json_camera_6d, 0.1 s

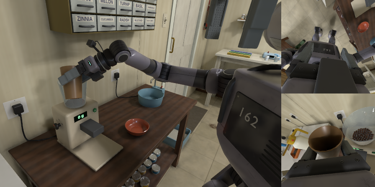R -253 -43 586, -87 50 6, 9 3 100, 71. L 161 -105 301, -7 90 43, -16 -44 89, 94. Camera 1282, 7 -90 -43
{"right": {"position": [-0.253, -0.043, 0.586], "rotation": [-0.491, -0.868, 0.072, 0.092, 0.031, 0.995], "gripper": 0.071}, "left": {"position": [0.161, -0.105, 0.301], "rotation": [-0.984, 0.012, -0.176, -0.163, -0.436, 0.885], "gripper": 0.094}}

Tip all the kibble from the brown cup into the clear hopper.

{"right": {"position": [-0.258, -0.054, 0.587], "rotation": [-0.532, -0.822, 0.202, 0.110, 0.169, 0.979], "gripper": 0.061}, "left": {"position": [0.161, -0.105, 0.301], "rotation": [-0.984, 0.012, -0.176, -0.163, -0.436, 0.885], "gripper": 0.094}}
